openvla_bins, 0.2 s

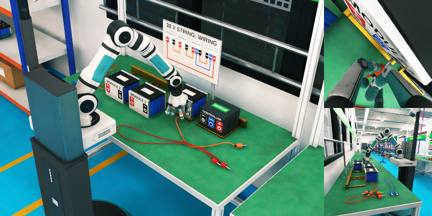R 102 28 2423, 17 71 68, 64 44 -63, 22, tips 0 -2 139, -20 7 93, 9 25 148, -13 25 149, -26 -8 108. Base. Camera 1394, 1 -84 -54

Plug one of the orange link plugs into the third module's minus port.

131 127 130 128 128 128 11 128 128 128 128 128 128 128 128 128 128 128 128 128 128 128 128 128 128
